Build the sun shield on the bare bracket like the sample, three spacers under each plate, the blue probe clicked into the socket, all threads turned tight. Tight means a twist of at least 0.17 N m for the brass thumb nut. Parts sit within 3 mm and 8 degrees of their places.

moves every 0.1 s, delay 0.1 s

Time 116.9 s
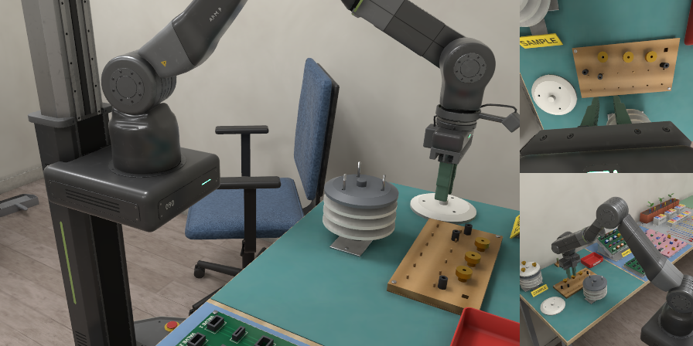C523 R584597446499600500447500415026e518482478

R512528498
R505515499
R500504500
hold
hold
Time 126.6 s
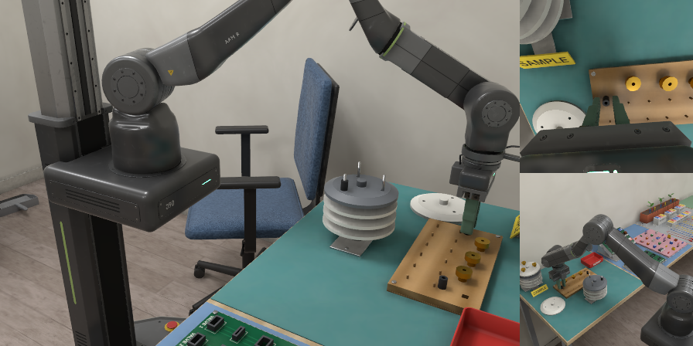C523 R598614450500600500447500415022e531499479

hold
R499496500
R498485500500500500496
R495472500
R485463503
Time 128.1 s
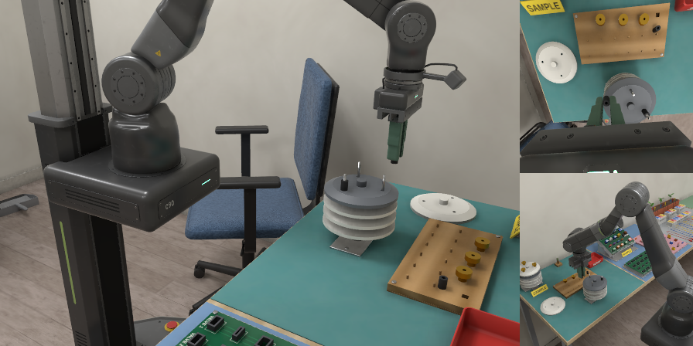C523 R560580459500600500447500415012e494461487

R470495506
R484499504
hold
R499499500
hold
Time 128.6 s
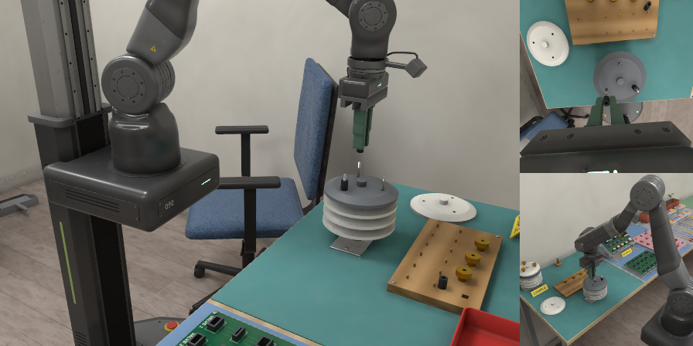C523 R547577462500600500447500415012e484456489

hold
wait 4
R499506500
R499511500
R499511500
R499508500
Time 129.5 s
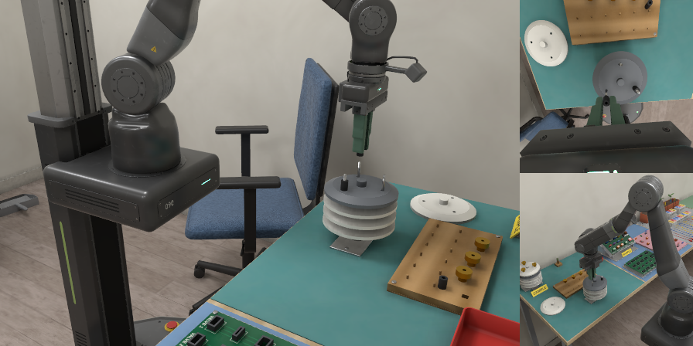C523 R547579462500600500447500415012e486456488

R499507500
R499508500
R499514500
R499519500
R499516500
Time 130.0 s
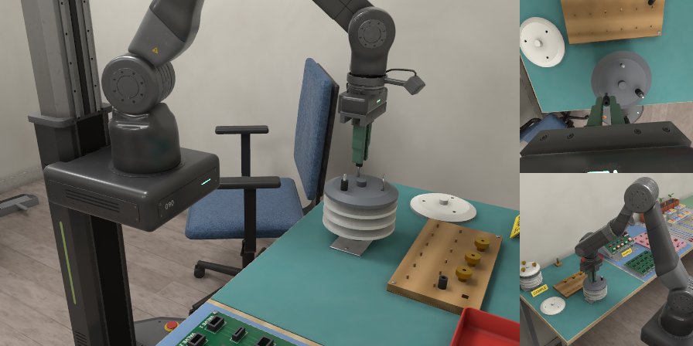C523 R547585462500600500447500415012e490458488

R499508500
hold
hold
R499500500500500500510
hold
hold
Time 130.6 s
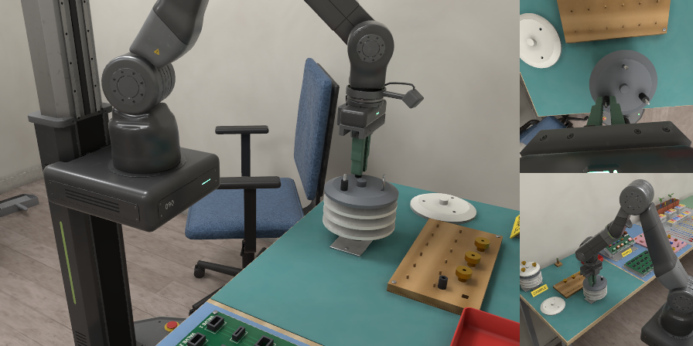C523 R547590462500600500447500415012e493460487

hold
hold
hold
R499497500
R499485500
R500473498
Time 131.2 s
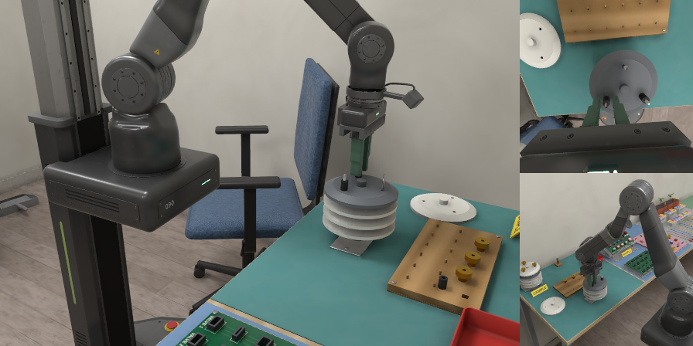C523 R547590462500600500447500415022e493460487

R505469487500498500500
R512474473500497500500
R518488461500496500500
R521502455500495500500
R521511454500494500500
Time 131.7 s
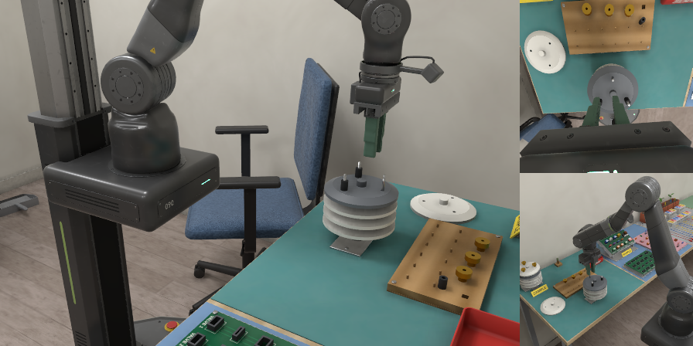C523 R552577452500600500451500413022e489459484

R520515455499494500500
R520519457499493499500
R519522458500493499500
R518524459500494500500
R518527460499494500500
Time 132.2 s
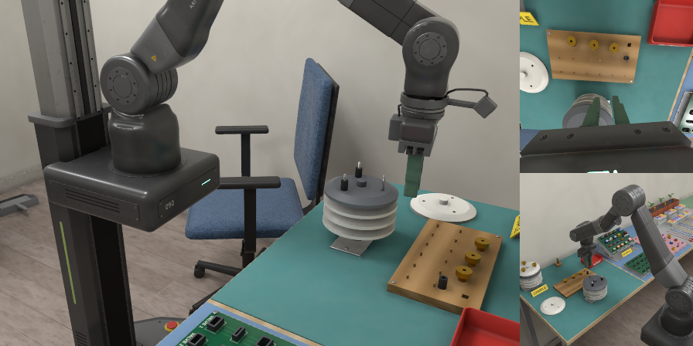C523 R562585430500600500460500408022e503471469

R517532464499494499500
R514535468500495499500
R510534478500497500500
R505529488499498500500
R502517496
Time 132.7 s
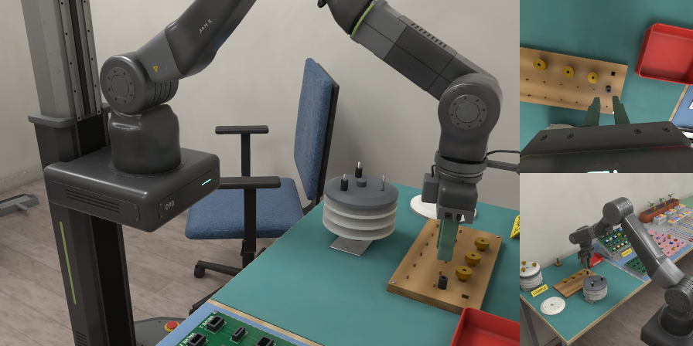C523 R572604409499600501470501405022e516488456

hold
hold
hold
hold
R499507501
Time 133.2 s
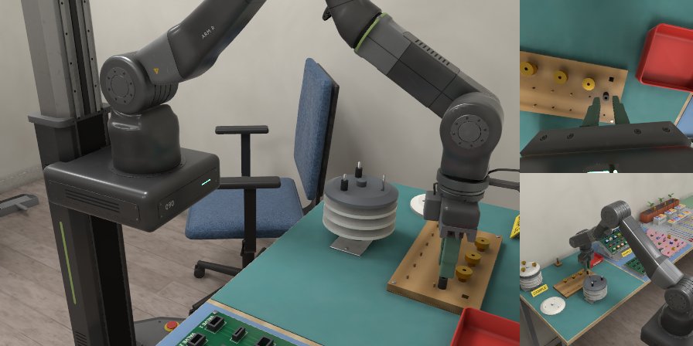C523 R572608408500600500471500404022e517491455

R499513501
R499513500
R499508500
hold
hold
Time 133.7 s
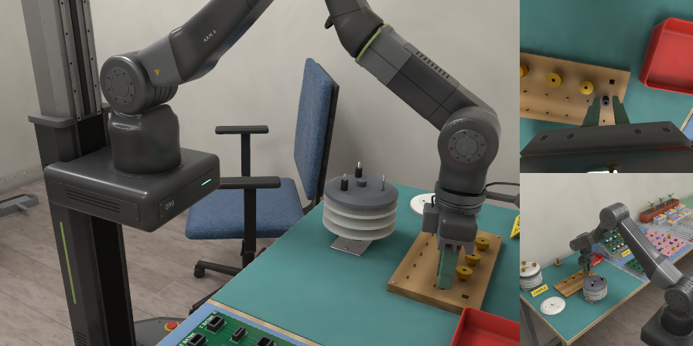C523 R572614408500600500471500404022e519494454

hold
R499500500500500500487
hold
hold
hold
R499499501
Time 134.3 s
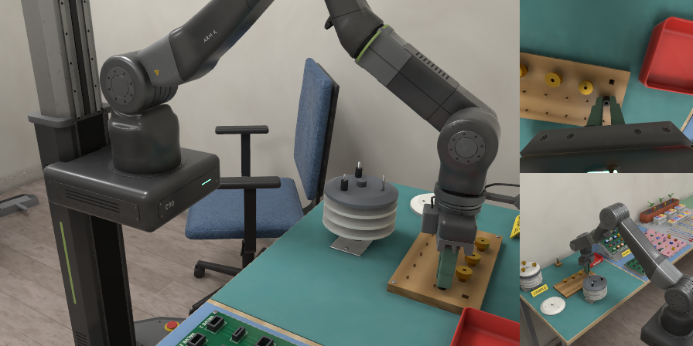C523 R572614408500600500471500404012e519494454

hold
R499491501500500499497
R499478502500500499497
R496464508500500500497
R492457518500500501497
R488457527500500500497
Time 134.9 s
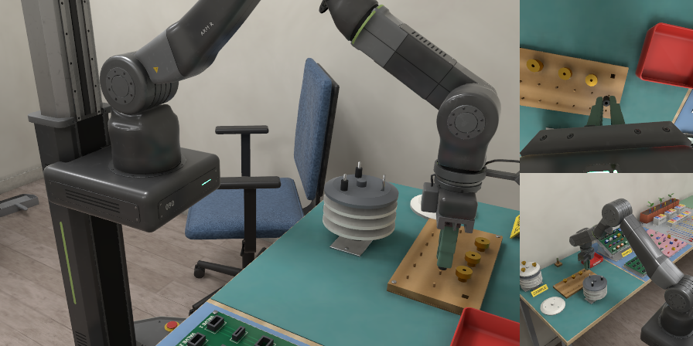C523 R571603410500600500471500404012e516489456

R484461534
R482465538
R481469541
R480472543
R480474544
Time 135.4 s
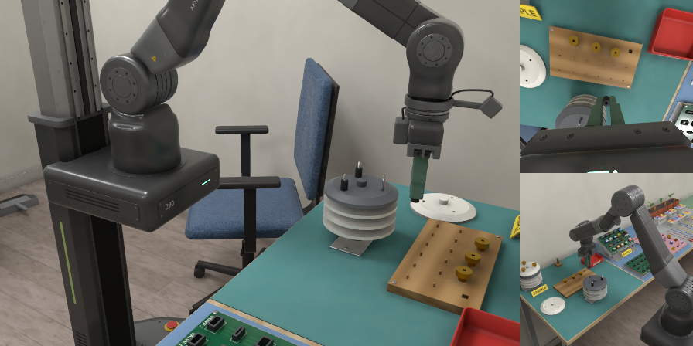C523 R563584430501600500471500404012e503470470

R481480540
R484488533
R490495521
R495498509
hold
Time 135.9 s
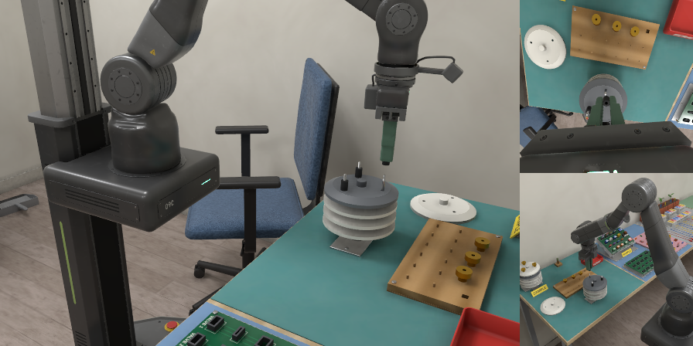C523 R555577447500600500471500404012e492460481

hold
hold
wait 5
R500505501
R500511501
R499512500
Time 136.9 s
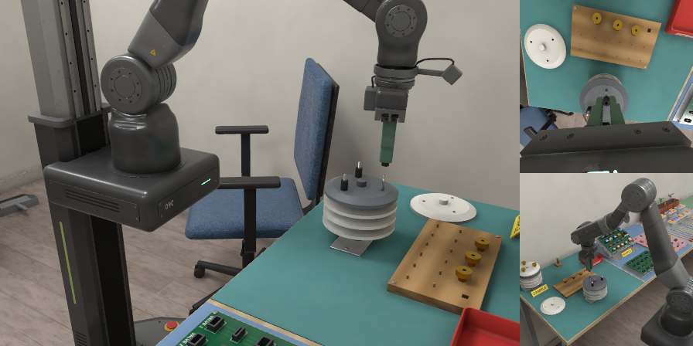C523 R555578447500600500471500404012e492460481

R499508500
R499507500
R499508500
R499514500
R499519500
